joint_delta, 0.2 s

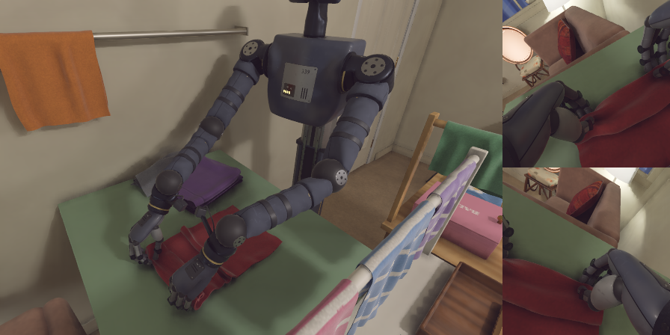R joints 45 3 -39 49 12 -51 46, 708 -67 822, 4 20 -98, 99 -17 0, 6, tips 16 39 122, 21 58 124, 4 62 125, -13 59 122, -28 60 109. L joints 46 5 -31 46 31 -47 9, 708 88 823, -3 -20 -98, -99 17 0, 4, tips 17 -42 121, 21 -60 124, 4 -62 124, -13 -60 122, -28 -62 109. Torso joints 770. Base. Camera 918 458 1441, -66 -54 -53, -64 76 3

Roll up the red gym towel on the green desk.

R443521488582391547576494t501510497i500495498m500497499r500499500l500499500 L432528505597466571520496t500494498i500506499m500502500r500501500l500502500 B500500500
